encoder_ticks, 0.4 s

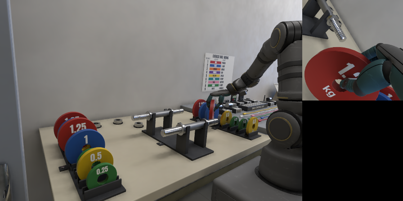R joints 19 7 -26 116 64 62 -111, 432 -144 118, 22 14 -97, 82 51 26, 7, tips 14 28 104, 20 48 105, 7 47 105. Torso joints 452. Base. Camera -93 608 301, 80 -57 -18, -57 -82 4
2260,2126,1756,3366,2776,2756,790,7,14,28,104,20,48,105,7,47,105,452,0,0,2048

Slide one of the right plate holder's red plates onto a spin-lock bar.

2275,2151,1767,3336,2674,2967,653,0,17,55,92,17,35,99,4,34,98,452,0,0,2048
